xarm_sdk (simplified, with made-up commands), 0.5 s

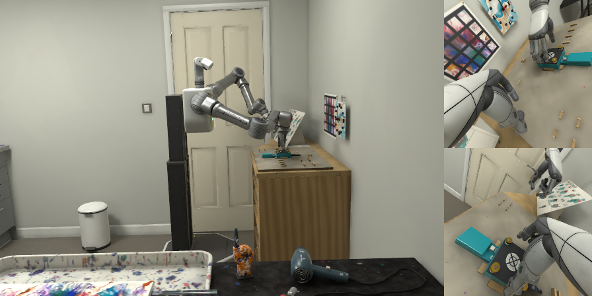R 582 3 966, 0 -1 -100, -2 100 -1, 104, tips 9 -10 133, 24 109 136, 6 113 135, -11 113 132. L 538 253 1023, 0 0 -100, -83 56 0, 12, tips 16 -31 122, 18 -71 123, 7 -47 80, -11 -43 71. Base. Camera 313 -2492 1437, -5 98 -18, 100 4 -4
right.set_servo_cartesian([581.7, 3.4, 965.8, -179.6, -0.1, -179.0])
right.set_gripper_position(850)
right.move_thumb(8.7, -10.3, 132.8)
right.move_index(24.3, 109.3, 135.8)
right.move_middle(6.4, 112.9, 135.5)
right.move_ring(-11.3, 112.9, 131.5)
left.set_servo_cartesian([538.4, 253.4, 1023.5, -179.9, 0.2, -123.9])
left.set_gripper_position(100)
left.move_thumb(16.4, -30.7, 121.9)
left.move_index(17.8, -71.4, 123.3)
left.move_middle(6.6, -46.9, 80.0)
left.move_ring(-10.7, -43.2, 71.2)
base.move(0.0, 0.0, 0.0)

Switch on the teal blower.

right.set_servo_cartesian([582.3, 3.8, 930.1, -179.6, -0.2, -179.4])
right.move_thumb(8.7, -10.5, 133.3)
right.move_index(25.1, 112.0, 135.1)
right.move_middle(6.4, 113.1, 135.4)
right.move_ring(-11.7, 112.8, 131.4)
left.set_servo_cartesian([538.5, 253.4, 1023.5, -179.9, 0.2, -123.9])
left.set_gripper_position(98)
left.move_thumb(16.2, -30.3, 121.9)
left.move_index(17.8, -71.0, 123.1)
left.move_middle(6.2, -47.4, 79.8)
left.move_ring(-10.7, -43.2, 71.3)
base.move(0.0, -0.1, 0.0)
